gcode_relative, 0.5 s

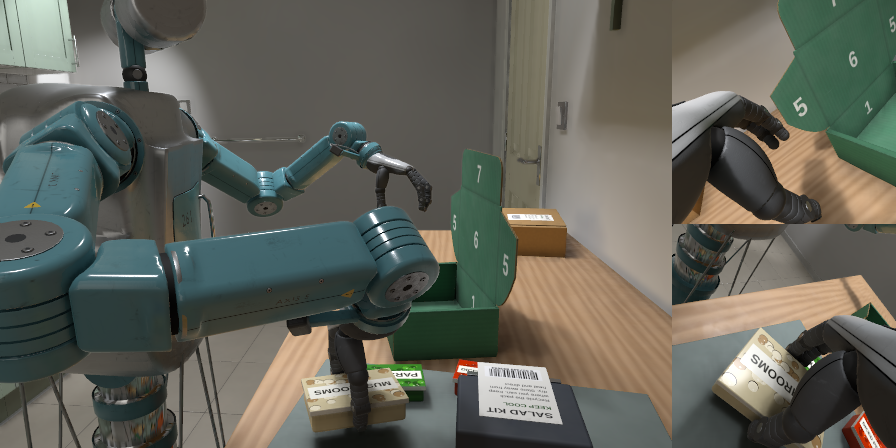R 378 -346 909, 0 0 -100, -14 99 0, 65, tips 15 7 125, 21 87 126, 4 87 125. L 546 201 1021, 10 -34 -93, -89 40 -24, 70, tips 15 -5 125, 21 -89 125, 4 -89 125. Base. Camera 336 -879 1230, 6 98 -21, 100 -7 -4

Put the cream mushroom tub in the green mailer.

T1 G91 G1 X44.6 Y93.2 Z43.3 A0.1 B-0.1 C-3.2 S49.8
